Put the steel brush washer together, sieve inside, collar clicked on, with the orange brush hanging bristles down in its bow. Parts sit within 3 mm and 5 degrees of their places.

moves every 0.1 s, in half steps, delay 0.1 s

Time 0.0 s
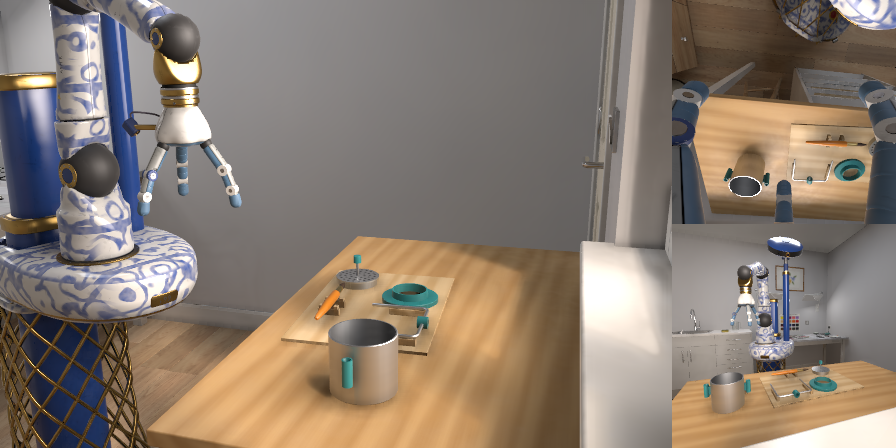C515 R438561527501600500569500572142t500418647i571541647m429541647e383475582

hold
B503499500
B512496500
B523493500
B530491500
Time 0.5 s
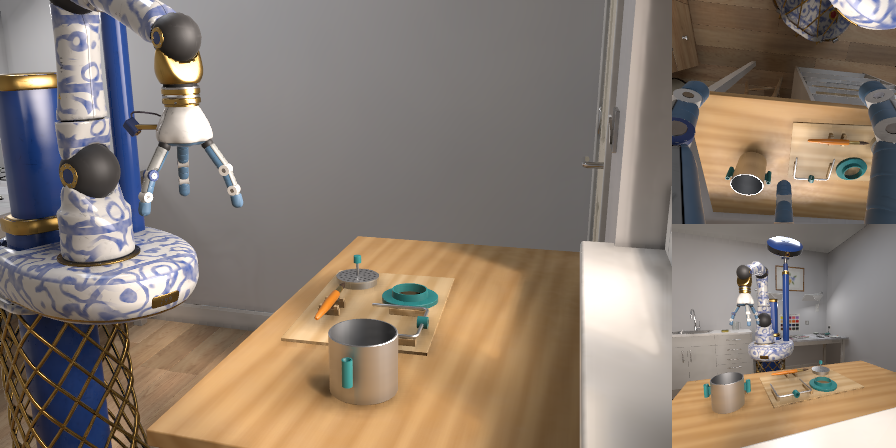C515 R441561522501600499569500572142t500418647i571541647m429541647e385475577

B532491500
B529491501
B522493501
B512496500
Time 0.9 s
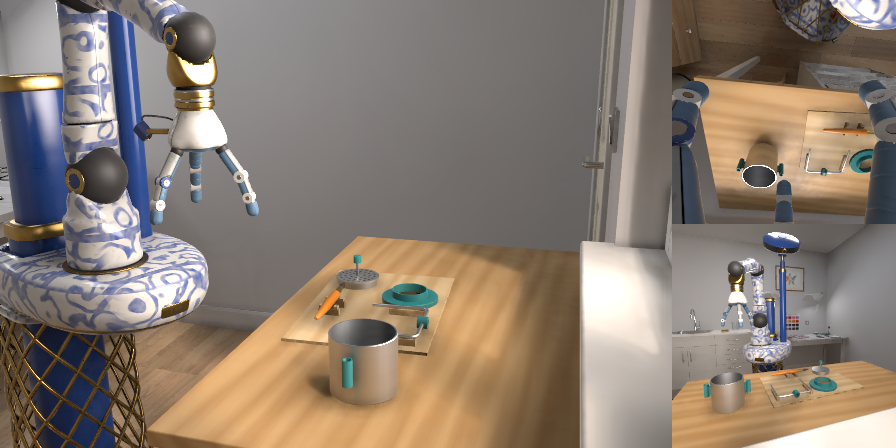C515 R448561510501600500569500572142t500418647i571541647m429541647e392476566

hold
hold
hold
hold
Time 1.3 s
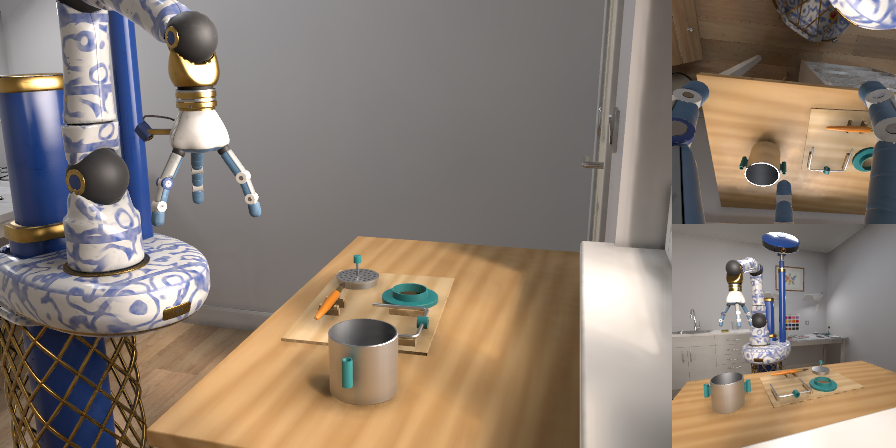C515 R448561510501600500569500572142t500418647i571541647m429541647e392475565

hold
R514506518t500501500i499500500m501500500
R529516538500502500500t500507500i494497500m506497500
R540522552500504500500t500512500i490494500m510494500
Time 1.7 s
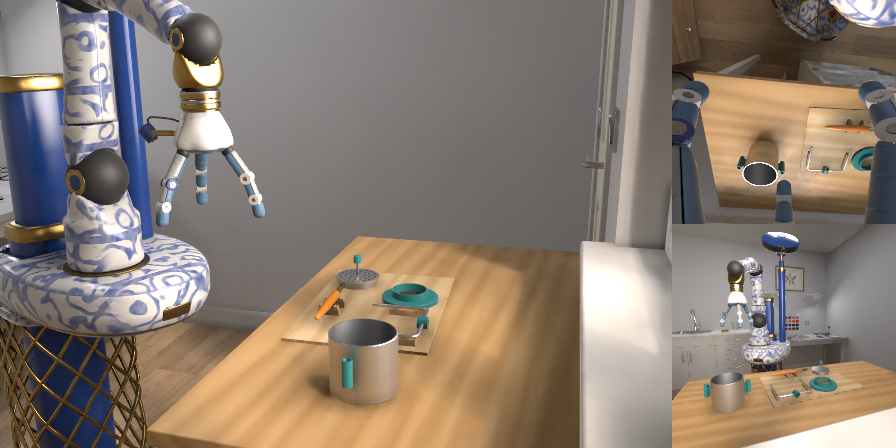C515 R451563514500600500569500572142t500420647i569540647m431540647e392476565

R545524559500506500500t500511500i490494500m510494500
R550526563500508500500t500509499i491495499m509495499
R549526565500510500500t500506500i491495500m509495500
R549526565501512498500t500505500i491494500m509494500
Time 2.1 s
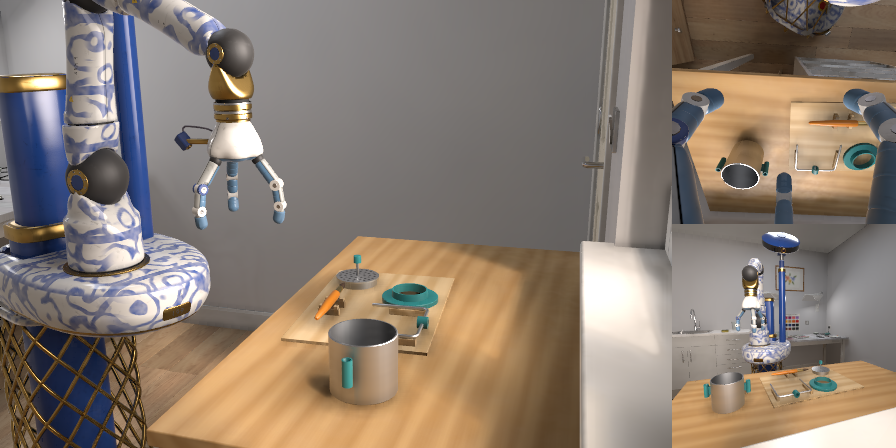C515 R462568528500600499574501567115t500433647i556533647m444533647e396476565

R549526565501512498500t500505500i490494500m510494500
R549528565502510501500t500507500i490494500m510494500
R550528563501510498500t500508500i490494500m510494500
R550526563501512498500t500508500i490494500m510494500
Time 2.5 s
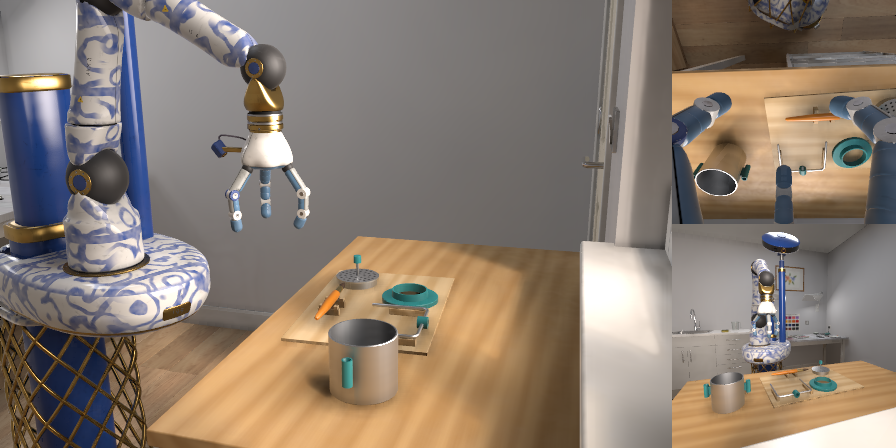C515 R473575542500600499579501561092t500441647i545526647m455526647e403477565

R550524563501512498500t500508500i490494500m510494500
R550526563501510498500t500508500i490494500m510494500
R550528563501510498500t500509500i489494500m511494500
R549528565501510498500t500510500i489494500m511494500
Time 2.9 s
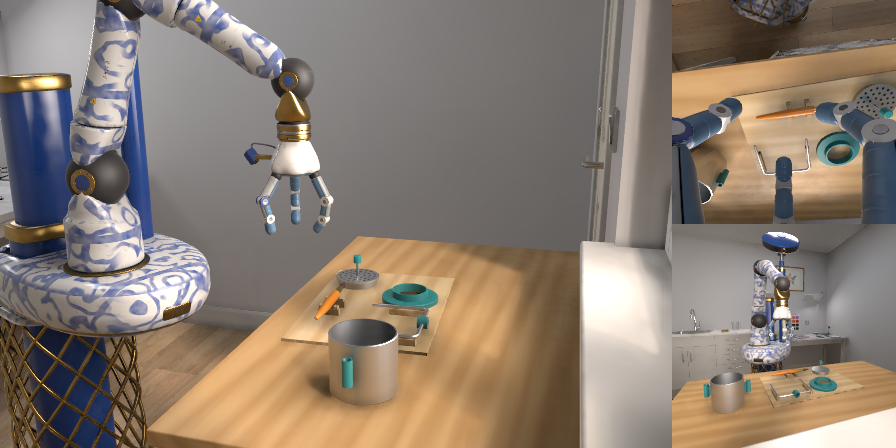C515 R484581556500600499584501554068t500451647i534519647m466519647e413479565

R550526563501512498500t500512500i489494500m511494500
R550526563501512498500t500512500i490494500m510494500
R549526565500510500500t500512500i495497500m505497500
R549526565500510500500t500513500i496498500m504498500
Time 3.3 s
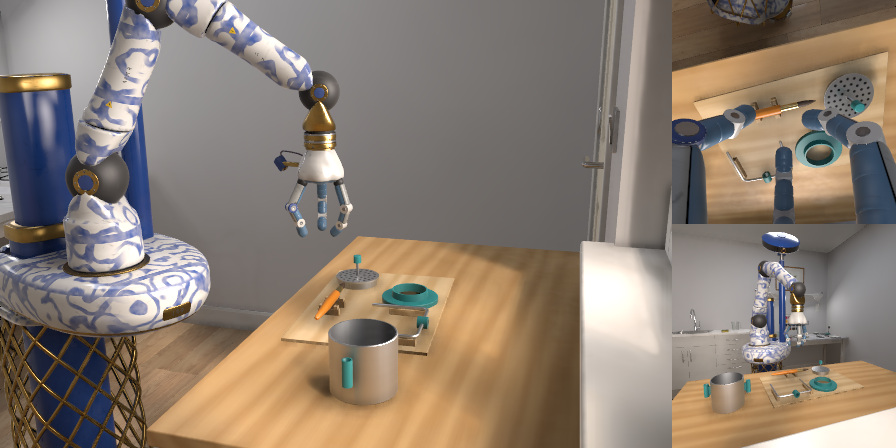C515 R495587571499600499589501546041t500465647i522513647m478513647e425484568

R550526563501512498500t500512500
R550526563501512498500t500506498i489494496m511494496
R548526563501510498500t500502500i499499500m501499500
R541522553t500502500
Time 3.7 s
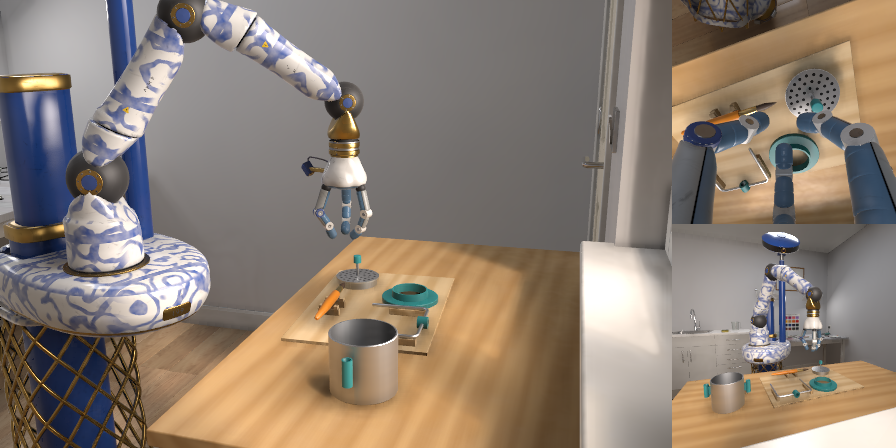C515 R506593585499600499592501538024t500475646i516509645m484509645e436490573

R530516539501502498500e526522524
R515508520
hold
R500500500
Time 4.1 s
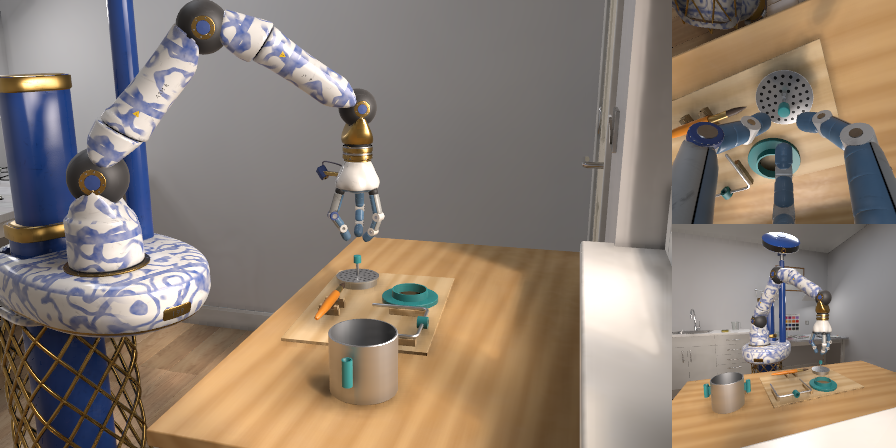C515 R510595590500600499593501537029t500477646i520511647m480511647e440494576

hold
R500502500
R500514500
R500528500503500499500
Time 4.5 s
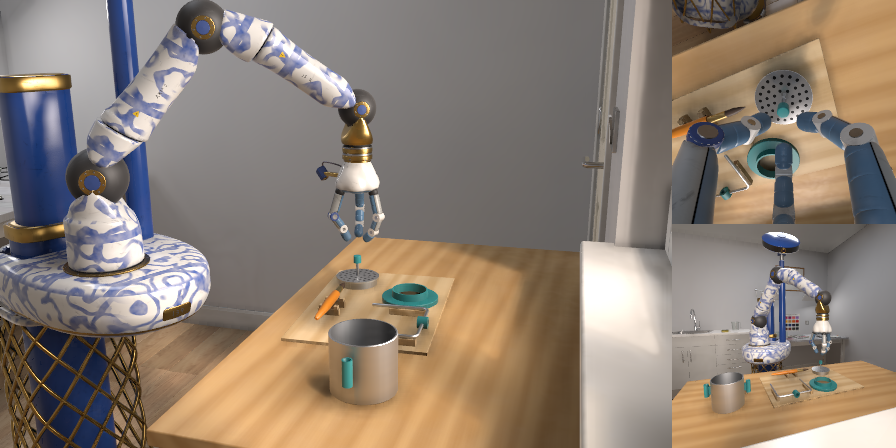C515 R510596590500600499593500537029t500478646i520511647m480511647e441494576

R500536500
R498538499
R500534500
R501526498
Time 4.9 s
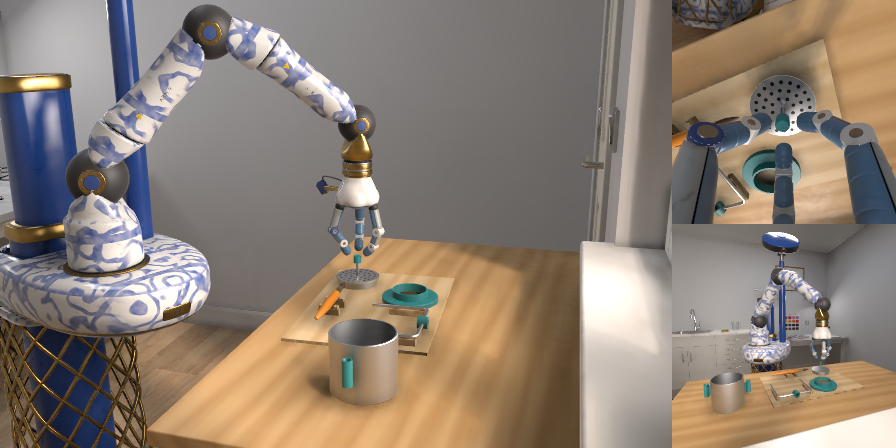C515 R510604591500600501593500537029t500478646i520511647m480511647e444497576

R498514499
hold
hold
hold
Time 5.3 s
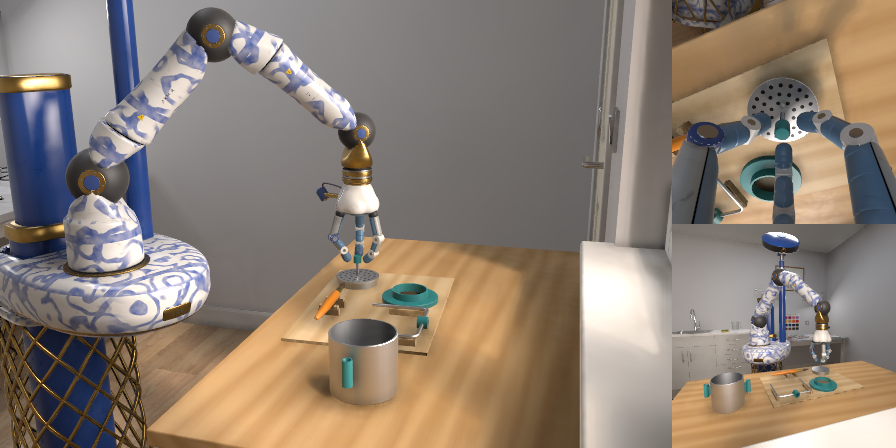C515 R510606590500600501593500537029t500478646i520511647m480511647e445497576

Rt500502500i497498500m503498500
Rt500505500i495497500m505497500
hold
Rt500505500i495497499m505497499
Rt500505500i495497500m505497500
Rt500505500i495498500m505498500
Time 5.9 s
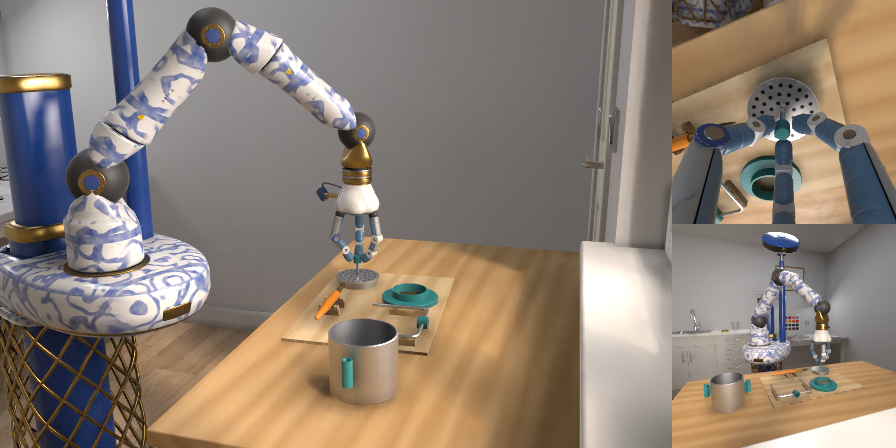C515 R510606591500600501593500537017t500483646i514508647m486508647e445497576

Rt500501500i496498500m505498500
Rt500499500i495497500m500500499
Rt500504498i496498497m505497497
Rt500509496i491495494m510494494
Rt500510496i491495494m511493494
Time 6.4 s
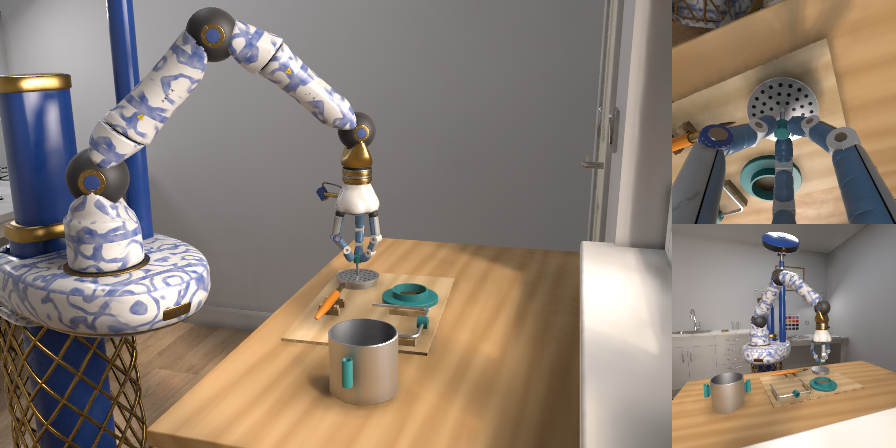C515 R510606591500600501593500537012t500485647i511506647m488507647e445497576

hold
hold
R501476498
R501452494500502500500
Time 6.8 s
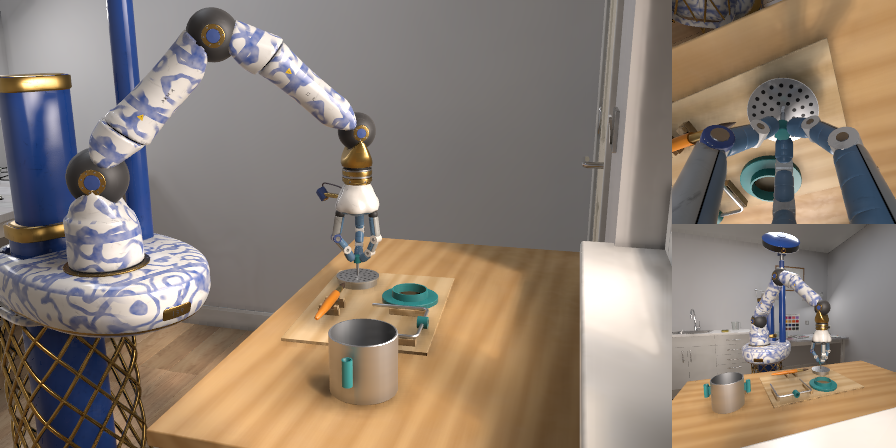C515 R510604590500600501593500537010t500486647i510506646m488507647e444496576

R498438466500506500500
R499432431500508500500
R498440402499512502500t500510495i489493494m512492493
R496454387499516502500t500511495i488492493m513491492
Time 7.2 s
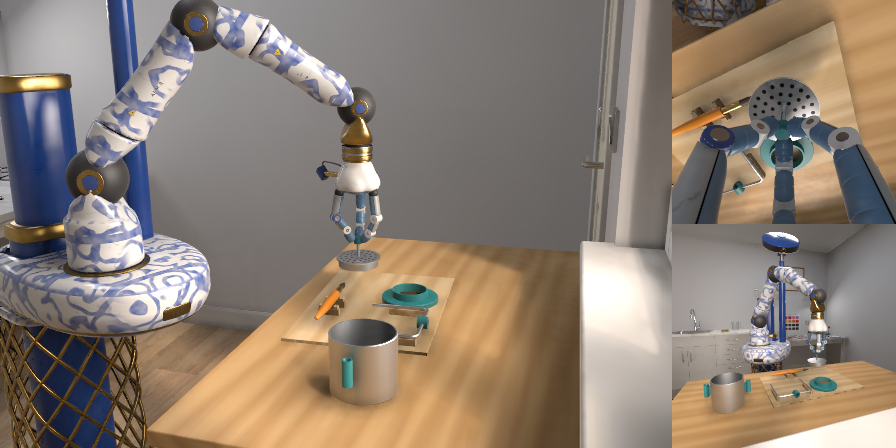C515 R510591577500600500595500531010t500486647i510506646m488507647e437491571

R497466381499518502500m514490492
R497472377499516502500
R497480375500514500500
R498482373500514500500
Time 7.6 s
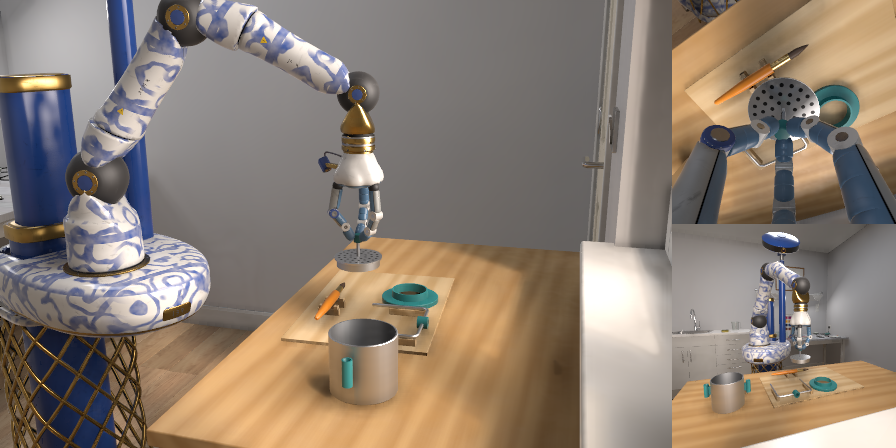C515 R509584550500600501598500519010t500486647i510505646m489507647e435490561

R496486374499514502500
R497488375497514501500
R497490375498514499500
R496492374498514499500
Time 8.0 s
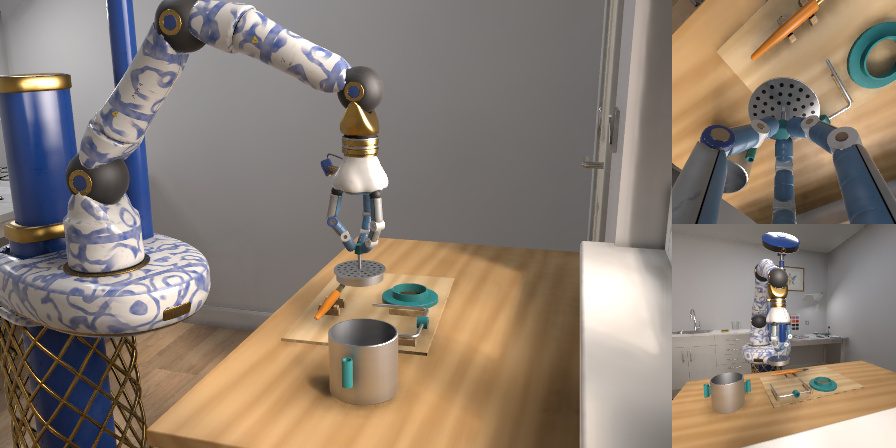C515 R508581522500600501600500509010t500486647i510505646m489507647e437494551

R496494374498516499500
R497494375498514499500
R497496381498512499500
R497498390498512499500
